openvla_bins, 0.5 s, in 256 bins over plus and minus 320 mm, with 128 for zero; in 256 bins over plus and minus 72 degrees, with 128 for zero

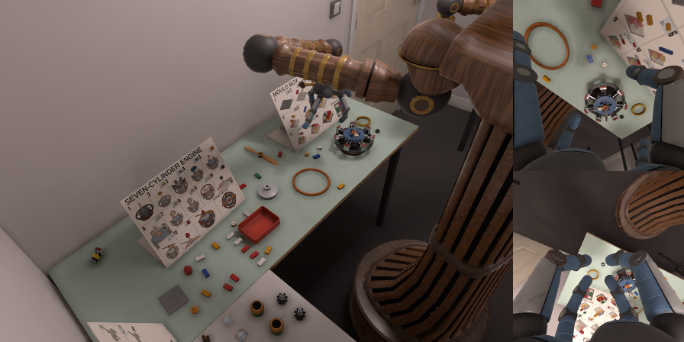R 722 -404 1547, 9 71 70, -90 36 -26, 43, tips 0 -32 179, 32 0 179, 0 31 179, -32 0 179. L 301 -245 1573, 9 71 69, -69 -46 56, 128, tips 0 79 179, 144 0 159, 0 -68 179, -146 0 157. Base. Camera 1965, -9 -71 -70

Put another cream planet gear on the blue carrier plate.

128 128 128 128 128 128 56 128 128 128 128 128 128 128 128 128 128 128 128 120 131 143 127 124 124 117 128 121 128 128 128 128 128 135 128 128 128 128 128 128 128
